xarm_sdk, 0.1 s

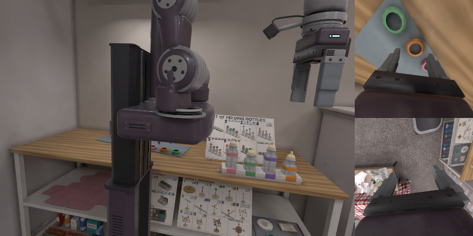R 329 -247 441, 0 0 -100, 0 100 0, 94. L -145 536 70, 0 0 -100, -87 -50 0, 70. Base. Camera 132 -676 455, -16 97 -17, 98 17 5
right.set_servo_cartesian([329.2, -246.6, 440.7, -179.9, 0.0, 180.0])
right.set_gripper_position(850)
left.set_servo_cartesian([-144.7, 536.2, 69.6, 180.0, -0.2, -59.9])
left.set_gripper_position(635)
base.move(0.0, 0.0, 0.0)

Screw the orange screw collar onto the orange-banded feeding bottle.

right.set_servo_cartesian([329.1, -246.5, 440.7, -179.9, -0.1, 180.0])
left.set_servo_cartesian([-144.9, 532.7, 47.5, 180.0, -0.2, -59.9])
base.move(0.1, 0.0, 0.0)
